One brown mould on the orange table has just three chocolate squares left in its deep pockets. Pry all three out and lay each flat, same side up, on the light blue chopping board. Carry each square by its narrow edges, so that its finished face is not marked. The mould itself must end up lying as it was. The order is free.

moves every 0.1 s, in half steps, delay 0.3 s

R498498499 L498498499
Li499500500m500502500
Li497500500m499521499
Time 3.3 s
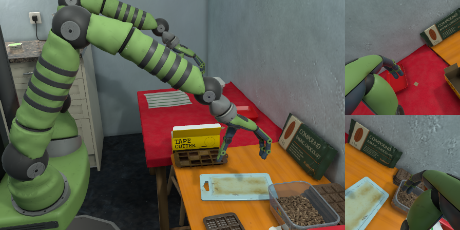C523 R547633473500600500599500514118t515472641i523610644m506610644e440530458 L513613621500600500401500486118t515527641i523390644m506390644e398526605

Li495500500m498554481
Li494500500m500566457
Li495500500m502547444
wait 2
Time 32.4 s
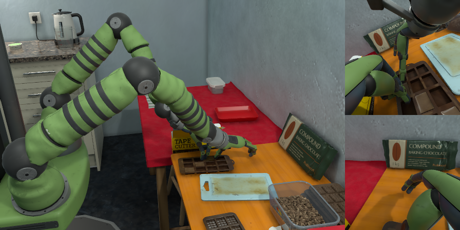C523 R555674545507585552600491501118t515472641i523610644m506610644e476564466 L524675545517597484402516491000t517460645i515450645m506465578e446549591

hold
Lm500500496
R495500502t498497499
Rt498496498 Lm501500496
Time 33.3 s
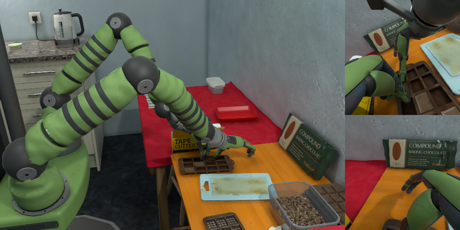C523 R554674545507585552600491501118t516475642i523610644m506610644e476564466 L524675545517597484402516491000t517461645i515450645m507466575e446549591

R491494501
R491494501t499492497 Lm500500496
R491492501t499491496 L499500502e504508511
R493492501t499490496 Lm500500496e504510515
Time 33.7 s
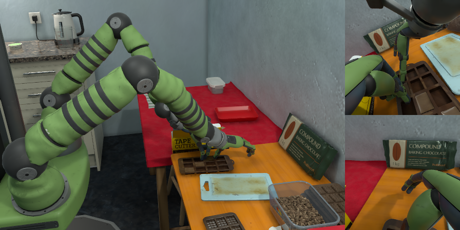C523 R553673545507585552600491500118t515475642i523610644m506610644e476563466 L524675545517597484402515491000t517461645i515450644m507466574e446549591

R493492501t499490496 Lt499488498
R493494501t499490496 Lm501500496
Rt499490495 L500498500
Rt499489495 Lm500500496
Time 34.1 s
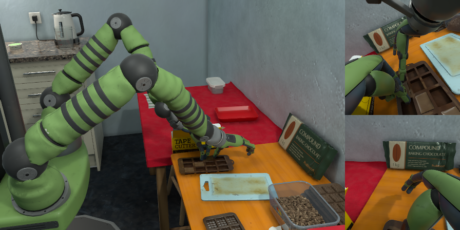C523 R553672545508585552600491500118t515475642i523610644m506610644e475562466 L524675545516597484402515491000t517461645i515450644m506466572e446549592

R493500501
Rt499490495
Lm501499497
R497502501
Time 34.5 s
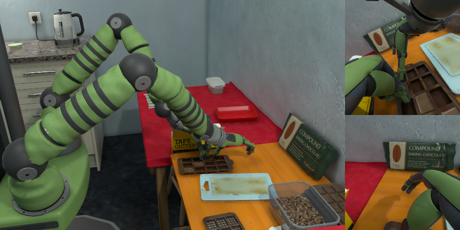C523 R553671545508585552600491500118t515473641i523610644m506610644e474562466 L524675545516597484402515491000t517461645i515451644m507466570e446549592

R502504501 Li501511495e506506507
R509502499 Lt499495500i501506497m500500501
R517496496 Lt498508501i500497498m500499505e504510515
R523488486t498495497 L502500501t498516502i500490500m500501505
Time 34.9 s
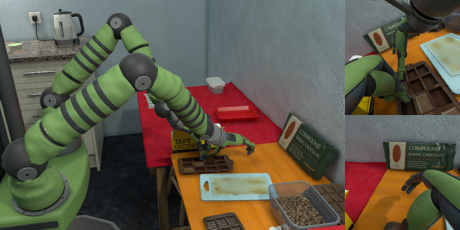C523 R553671545508585552600491500118t516471640i523610644m506610644e474562466 L524675545516597484402515491000t517461645i515450644m507466569e446549592

R525480476t499500500 Lt498517501e504512515
R514480471t501507504 Lt498514500m500500503
R502486470t501507504 L502498501t498506500i500496501m500500503
R491492470 Li500496501m500500503
